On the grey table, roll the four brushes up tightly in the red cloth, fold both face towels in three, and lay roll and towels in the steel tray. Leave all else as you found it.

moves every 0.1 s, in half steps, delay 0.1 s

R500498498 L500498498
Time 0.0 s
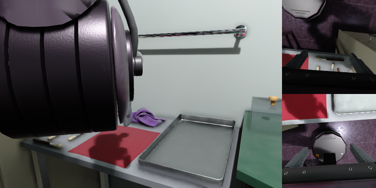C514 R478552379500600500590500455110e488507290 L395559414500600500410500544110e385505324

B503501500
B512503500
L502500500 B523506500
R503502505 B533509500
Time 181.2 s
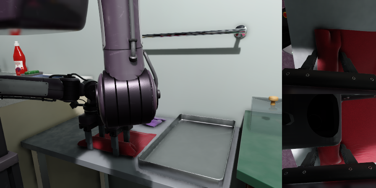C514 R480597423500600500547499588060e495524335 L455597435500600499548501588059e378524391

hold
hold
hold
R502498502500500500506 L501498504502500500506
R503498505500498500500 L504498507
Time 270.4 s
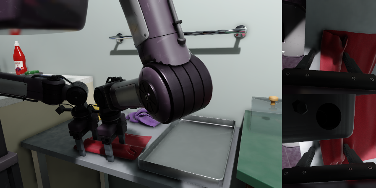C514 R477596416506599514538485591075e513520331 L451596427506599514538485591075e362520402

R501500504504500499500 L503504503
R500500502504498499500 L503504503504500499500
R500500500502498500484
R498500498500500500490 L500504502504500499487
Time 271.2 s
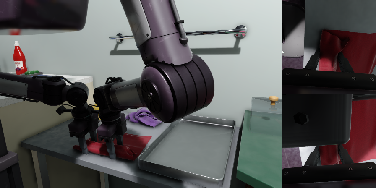C514 R477597417506599514537484591047e514520331 L451597427506599514538485591047e362520403

R497502495489500505500 L497506495489500506500
R497504495487500505500 L499506494489500505500
R499502496487500505497 L498504492487500505500
R499502494487500505500 L498504492487500505497
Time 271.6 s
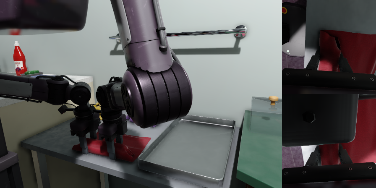C514 R476597416503600507538492592045e505522330 L451597427503600507538492592044e366521396

R499500496489500505500 L499502494487500505500
R500498498489500505500 L497500497489500505500
R500498498 L497500497493500504500
L497502497497500503500
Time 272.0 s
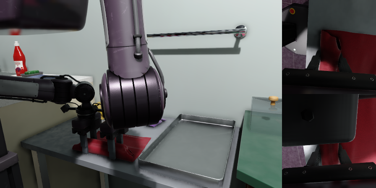C514 R476597415498600497538504592042e496524332 L451597426499600497538503592041e372523389

R500498498500500500500
hold
hold
hold
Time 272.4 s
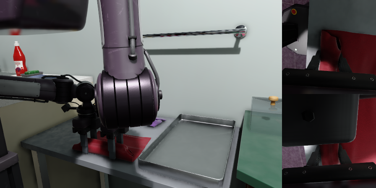C514 R476597415498600495538505592042e495524332 L451597426498600496538504592041e373523388

R500500500
hold
R500502500498500500497 L497502497496500501497
R500500500493500504500 L498500498491500504496
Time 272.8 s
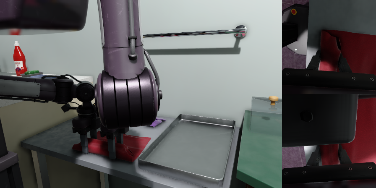C514 R476597415498600495538505592042e495524332 L451597426498600496538504592041e373523388

R500500500487500505496 L498500498485500507500
R500502500485500505500 L500502500483500508500
R500502502485500505504 L500502500483500508497
R500502500483500508500 L498502500483500508500
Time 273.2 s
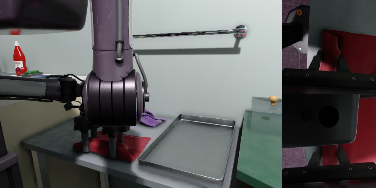C514 R476597416495599488538513592037e489524336 L451597427495599488538513592036e380524385

R500502500483500508497 L498504498483500508500
R500504500483500506500 L498504500483500508500
R500502500485500505500 L498504500485500507500
L498506498491500504500
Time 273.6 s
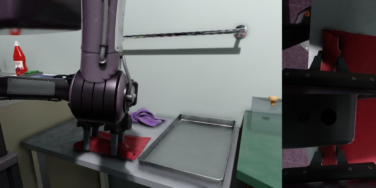C514 R477596416490597477537525589031e482525342 L451596427490597477537525589033e389524384

hold
hold
R500506498498500500503 L498508498
hold
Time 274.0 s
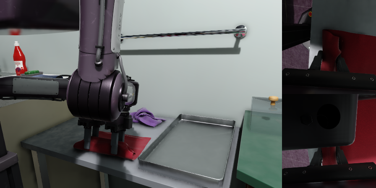C514 R477596417489596474537529588031e481525344 L451596427489596473536529588033e392524384

hold
R500502498 L498502498
R500500498 L498498498
L498498498498500500497
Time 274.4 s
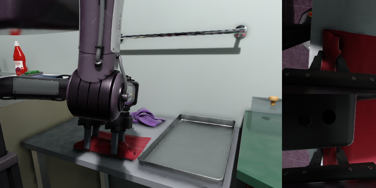C514 R477596417489596473537529588033e481525345 L451596427489596473536529588033e392524384

hold
hold
R500500498500498500497 L500500498500500500509
L500500498
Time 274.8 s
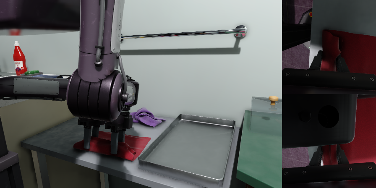C514 R477596417489596473537530588034e481525344 L451596427488595472536530588030e392524383

hold
R500500498502500500509
hold
hold
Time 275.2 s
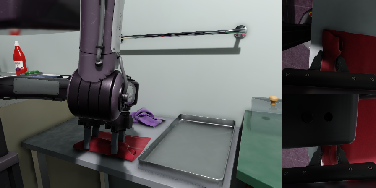C514 R477596417489596473536529589034e481525344 L451596427488595472536530588033e392524383

R500500498500500500490
hold
R500500500500502500510 L500498500502500500506
R501498504502502500509 L501498504504500499500
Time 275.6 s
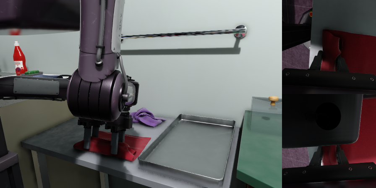C514 R477596416489596473536529589029e481525344 L451596427488595472536530588033e392524383

R504496507503500497521 L502498508505500497506
R504498507505500497500 L504498509507500496500
R504500507507500496528 L504500507509500496506
R503500505511500495500 L504500507511500495500
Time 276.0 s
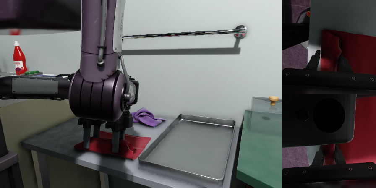C514 R477595418490596476537526589031e482525344 L451595429490597476537526589045e391524384

R501500506511500495500 L501500504511500495500
hold
L500500500
hold
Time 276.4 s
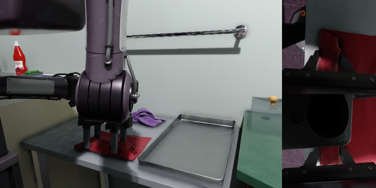C514 R478596419493598482538520591051e485525342 L452595430493598483538519591051e386524385

hold
hold
hold
R502500498507500496512 L499500496505500497512
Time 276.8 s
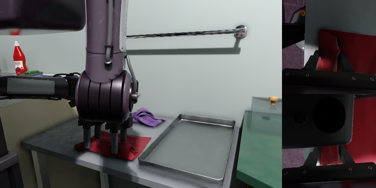C514 R478596419493598482538520591051e485525342 L452595430493598483537519591051e387524385

R501502496513500495515 L499502494511500495515
R499504494515500495500 L497504495513500495500
R497504497515500495500 L499506496513500495500
R500504500513500495500 L500506500513500493500
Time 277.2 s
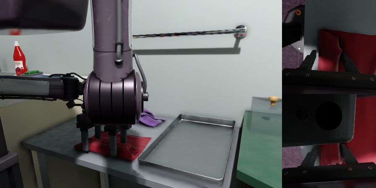C514 R478596419496599491538510592066e489525338 L452596429496599490538510592066e381524386

R500504502511500495500 L500504502513500493500
R500502500508500498500
R500500498504500499500
L500500498502500500500
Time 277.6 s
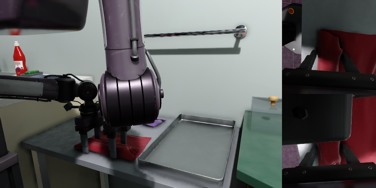C514 R478597419499600498538503592066e496524335 L452597430499600497538503592066e375523390

R500500498
hold
hold
R500500498 L500500498
R500500498498500500495 L500502498498500500495
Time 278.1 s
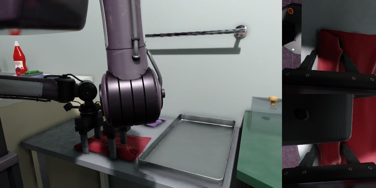C514 R478597419499600498538502592066e496524334 L452597430499600498538502592066e374523390

R500500502495500503500 L500500500493500504500
R501498504489500505490 L500498502489500505491
R501494506487500505500 L501498504487500505500
R501496504485500505495 L501498504485500507493
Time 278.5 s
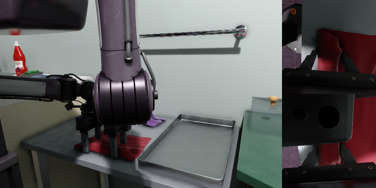C514 R478597419497600493538507592056e492525337 L452597430498600494538507592059e378524388

R501498504485500505500 L501498504483500508500
R501498504485500505495 L501500504483500508495
R503500503485500507500 L501504504485500507500
R503502503487500507500 L501504504487500505500
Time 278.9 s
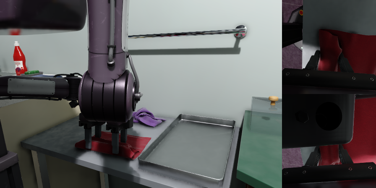C514 R479596421493598482538519591046e485525343 L453596431493598482537519591046e388525386

R500504502491500504500 L498504502491500504500
R500504500496500501500 L498506500
hold
hold
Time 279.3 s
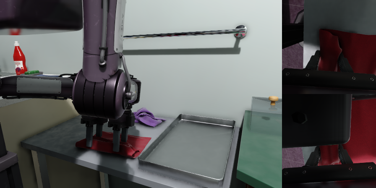C514 R479596421490597476537526589045e482525348 L453596432490597476537526589046e393525387

R502502498 L498504498
R502500498 L498500498
hold
hold
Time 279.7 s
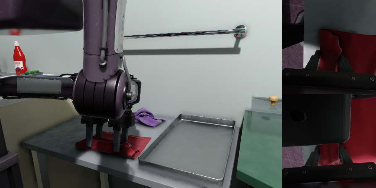C514 R479596421490597476537526589046e482525347 L453595432490597476537526589046e393525386

hold
R500498502503500497509 L501498506504500499508
R502498508507500496518 L503498512507498496517
R505498511509500496500 L505498513509498496500
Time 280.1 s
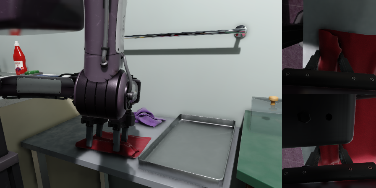C514 R479595422491597478537524590046e483525347 L453595433491597478537524590047e393525387

R505498511509500496524 L504500509509500496523
R501502504513500495500 L501502504511500495500
R499504496515500493506 L497504497515500495506
R496504493515500493500 L497504495515500495500
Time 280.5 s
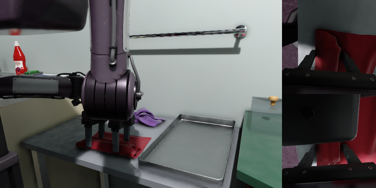C514 R480596424494599486538515591072e486525345 L454596435494599486537516592072e389525388

R497504497513500495500 L497504495513500493500
R500506498511500495500 L499504496513500493500
R500506498511500495500 L499506496511500495500
R500502498508500498500
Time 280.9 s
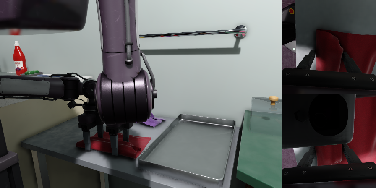C514 R480597423499600495538505592072e493525340 L453597434498600496538504592072e380524390

R500500498
hold
hold
R500498498500500500507 L500498498502502498507
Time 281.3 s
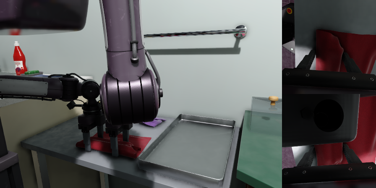C514 R480597423499600498538502592072e496525338 L454597434499600497538503593072e378524391

R500496500502500500500 L502498500
R498492500 L500494500504500499500
R500488498502500500500 L500490500
R500488498502500500500 L500488498502500500500
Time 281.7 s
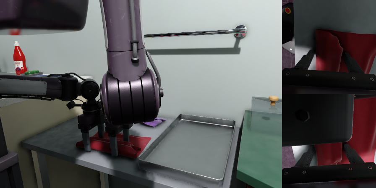C514 R479596423499600499538501592079e496525338 L454596434500600499538501592079e377524392

R500490498502500500492 L500490498502500500492
R500494500 L500494498
R500498502
L500498502
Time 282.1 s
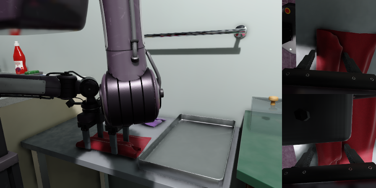C514 R480595423500600500538500592075e496525337 L454595434500600500538500592071e376524392

hold
hold
hold
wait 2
R500500500502500498492 L500500498500502500492
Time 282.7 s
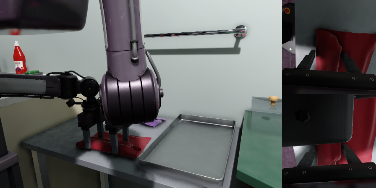C514 R480595423500600500538500592071e496525337 L454595434500600500538500592071e376524392

R500500502500500498487 L500500500498502500487
R503500503 L501502504
R501502504498500502482 L503502503498500500485
R501504504497500503500 L503504503496500501500
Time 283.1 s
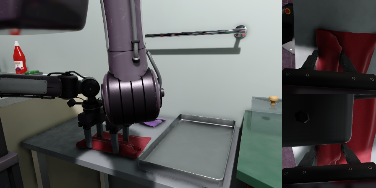C514 R480595424500600499538501592061e496525338 L454595435500600499539501592053e377524392

R501506504494500501493 L503504503494500501495
R501504504496500501500 L501504504
R503504503498500500495 L501504504496500501495
R503504503498500500500 L501504504
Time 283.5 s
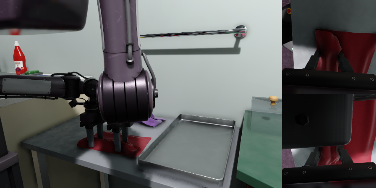C514 R480596425499600496538504592043e494525340 L455596436499600496539504592043e380524391

R501502504498500502495 L503502503498500502495
R501500504 L501502506
R501502504498500500496 L501500506500500500496
R503502503500500498500 L501500504
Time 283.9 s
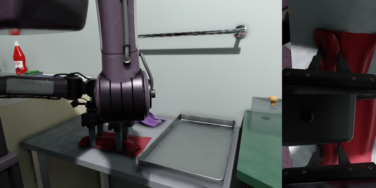C514 R481597426498600495538506592034e493525342 L455597437498600494539506592035e383525391

R503500503 L500502502
hold
R500500500
hold
hold
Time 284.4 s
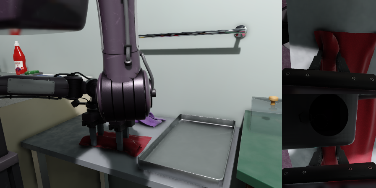C514 R481597427498600495538506592034e493525343 L455597438498600494539506592034e383525392

R500500500500500500496 L500502498500500500496
hold
hold
hold
hold
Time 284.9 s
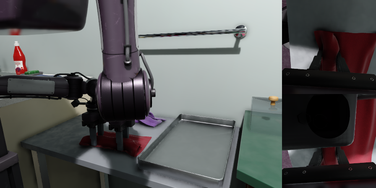C514 R481597427498600494538506592034e493525343 L455597438498600494539506592033e383525392

R500498498502500500496 L498502498500500500496
hold
L497502497500500500496
hold
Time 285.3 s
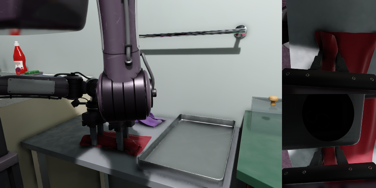C514 R481597427498600495538505592031e493525343 L456597438498600494539506592031e384525391

hold
hold
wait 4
R500494500 L498496498
R500488500 L498490498
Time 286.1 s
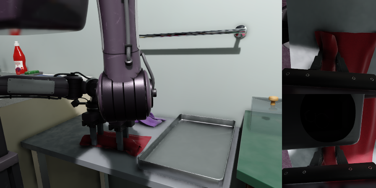C514 R481597427498600495538505592031e493525343 L456597438499600494538506592031e383525391

R500484498500500500506 L498488498500500500506
R500484498 L499486496
R499486494 L496486493
R496486491500500500506 L496486491502500502506
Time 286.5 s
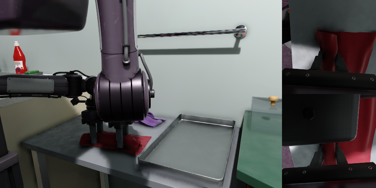C514 R481595427498600495538505592030e492525342 L455595438499600494538506592030e383525390

R495488485500500500506 L495486487502500500506
R493488485500500500506 L494490483500502500506
R492492483500500500506 L492492483500500500506
R492496483500500500506 L494494483500500500506
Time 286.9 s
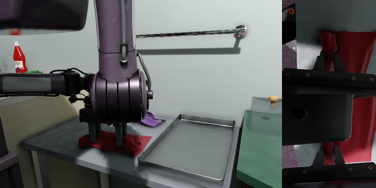C514 R480592425498600495538505592022e491525340 L454592435498600495539506592021e381524389

R494498483500500500506 L494496483500500500506
R492496483 L492498483
R492496483500500500506 L492498481500500500506
R492498483 L492498481
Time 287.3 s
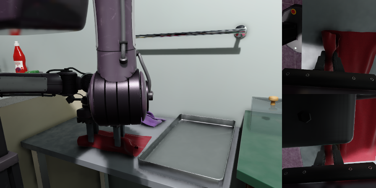C514 R479591421498600495538505592018e491525336 L453591432498600495538505592018e379524387

R495498489
hold
hold
L500500498
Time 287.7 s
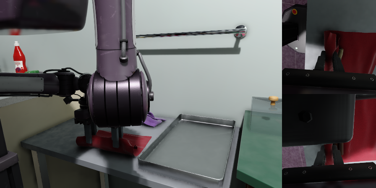C514 R478590419498600495538505592018e492524334 L452591430498600495538505592018e377523387

hold
hold
R500492500 L500490498
R500484500 L500480500
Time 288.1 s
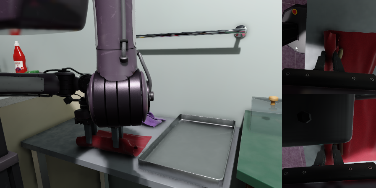C514 R478591419498600495538505592018e492524334 L452591430498600495538505592018e377523387

R500482502 L500480502
R503484503 L501486504
R503490505 L501490506
R504494507 L502492508498500502500
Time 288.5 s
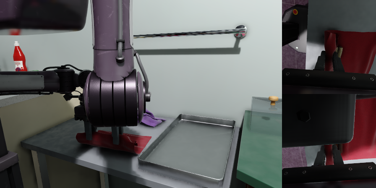C514 R478588420498600495538505592018e490524334 L452588430498600495538505592018e378523386

R505496511498502500500 L504494509
R507496513 L505496511
R505496513 L505498513498502500500
R505496513500500500500 L505498513
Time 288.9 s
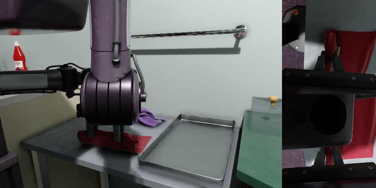C514 R479586422497600494538507592018e488525337 L453586433497600494538506592018e380524386

R507498513498500500500 L505498511
R505500511 L505498511498500500500
R505500511 L505500511
R506498511498500500500 L504498509
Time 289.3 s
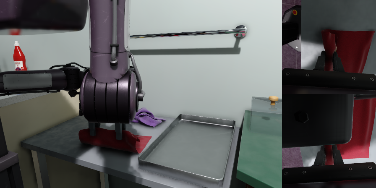C514 R480586425497600493538508592018e487525340 L455586436497600493538508592018e384524387

R506498511 L505498511498500500500
R505500513 L505500511
R505500513 L505500511
R505500511498500500500 L505500511
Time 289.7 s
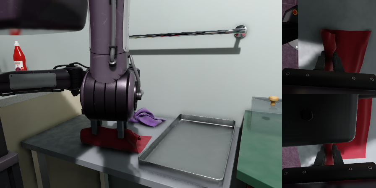C514 R482586428497600492538509592018e487525344 L456586439497600491538510592018e387525388

R505500511 L505500511498500502500
R505502511 L504500509
L503500505
hold
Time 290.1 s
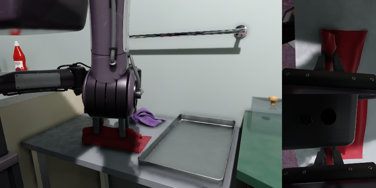C514 R483587431496599491538510592018e487525347 L457586441496599490538511592018e390525390

R500498498500502500500
hold
hold
R500500500500500500500
